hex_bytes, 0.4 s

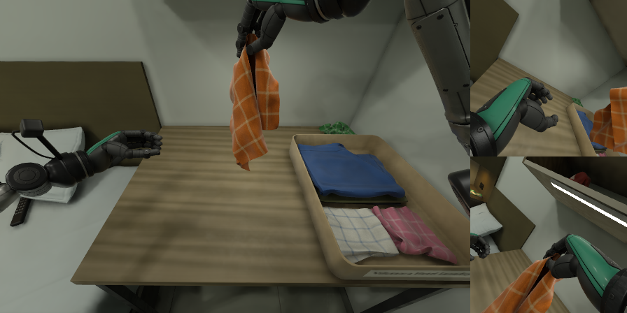R 23 76 384, -36 86 36, -49 -50 71, 0, tips 15 54 118, 20 60 126, 3 57 125, -13 51 122, -27 53 110. L -199 274 367, 96 21 20, 20 0 -98, 34, tips 15 -22 124, 21 -72 126, 4 -72 125, -13 -72 122, -28 -74 109. Base. Head 0 32. Camera 1284, 0 65 76, 100 0 0

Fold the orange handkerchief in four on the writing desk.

7FB803805800800800FFF8008008008008008008008008008008008008008008007FE7FB801800800800A3E8008008008008008008008008008008008008008008008047FE7FD800800
